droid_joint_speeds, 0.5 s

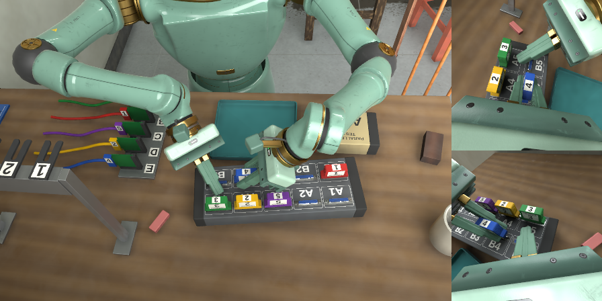R joints 130 28 -104 106 -143 59 53, 687 -26 57, 70 38 -60, 48 -88 0, 0. L joints 106 23 -61 70 -107 99 -76, 675 31 65, -3 -66 -75, -100 3 1, 14. Torso joints 78. Camera 1034 50 724, -55 -7 -83, 4 99 -11

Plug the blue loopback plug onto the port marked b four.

[0.00, 0.00, 0.00, 0.00, 0.00, 0.00, 0.00, 1.00, 0.00, 0.01, 0.00, 0.03, 0.00, 0.00, 0.02, 1.00, 0.001]
